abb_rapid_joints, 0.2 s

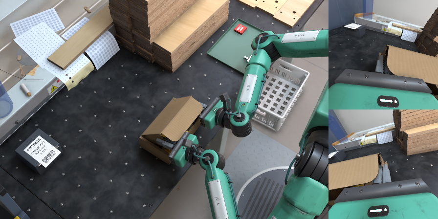R joints 54 7 -95 107 -21 -107 96, 537 72 976, 96 -11 -26, -13 -99 -5, 2. L joints 7 48 -35 128 -20 -53 67, 561 261 980, 97 -5 -26, -4 -100 3, 2. Torso joints 701. Base. Camera 168 876 2308, 28 -46 -84, -87 -50 -2
T_ROB_R: MoveAbsJ [54.4,6.8,-94.7,106.8,-20.9,-107.4,95.7], vmax, fine, tool0;
T_ROB_R: g_MoveTo 2.1;
T_ROB_L: MoveAbsJ [6.5,47.7,-34.6,128.5,-20.2,-52.9,67.0], vmax, fine, tool0;
T_ROB_L: g_MoveTo 2.3;
Set_torso [701.3];
Set_base [0.0,0.0,0.0];

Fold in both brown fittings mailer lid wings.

T_ROB_R: MoveAbsJ [54.3,6.6,-98.1,105.2,-25.0,-107.3,97.4], vmax, fine, tool0;
T_ROB_R: g_MoveTo 0.0;
T_ROB_L: MoveAbsJ [2.8,46.6,-33.5,126.8,-28.2,-47.8,70.1], vmax, fine, tool0;
T_ROB_L: g_MoveTo 0.0;
Set_torso [700.4];
Set_base [0.2,-0.1,0.0];
